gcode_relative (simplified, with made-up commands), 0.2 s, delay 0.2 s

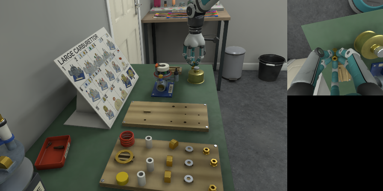R 589 -410 50, 0 1 -100, 73 68 0, 19, tips 0 -18 146, 16 -5 147, 10 14 147, -11 14 147, -17 -6 147. Base. Camera 298 615 492, 44 -74 -51, -88 -47 -7

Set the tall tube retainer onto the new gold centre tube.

G91 G1 X0.0 Y0.0 Z0.0 A0.0 B0.0 C0.0 S0.0
M100 (thumb) 0.0 -2.5 -1.5
M100 (index) -3.0 1.1 -0.7
M100 (middle) 0.9 1.4 -0.6
M100 (ring) -0.9 1.6 -0.6
M100 (little) -1.4 -1.0 -0.6
